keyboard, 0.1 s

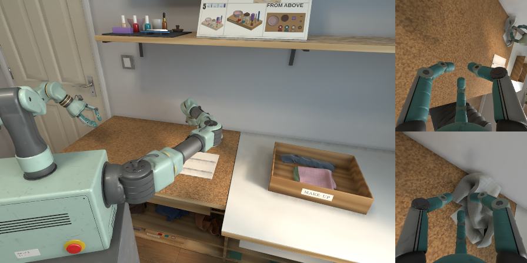R 3 593 1187, 17 74 65, 97 0 -26, 40, tips 0 -28 147, 24 14 146, -24 14 147. L -522 493 1011, 55 79 27, 63 -61 48, 30, tips 0 23 147, 20 -12 147, -20 -11 147. Base. Camera 666, 0 47 88, 100 -1 0

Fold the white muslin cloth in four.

R> d2 f3 w5 e1 l1 x8 thumb 0 1 -1 index -2 -1 -1 middle 3 -2 -2
